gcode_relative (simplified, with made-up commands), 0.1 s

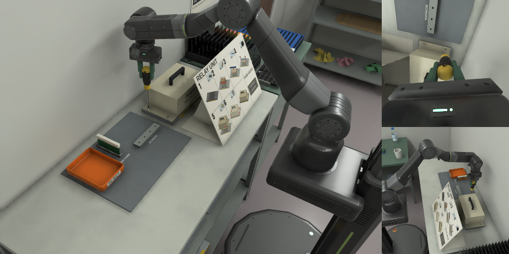R 732 22 196, 0 0 -100, 95 31 0, 31. Base. Camera 74 901 934, 34 -66 -68, -87 -50 5

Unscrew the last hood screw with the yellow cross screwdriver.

G91 G1 X-0.3 Y-0.3 Z0.0 A0.1 B0.1 C10.3 S22.0
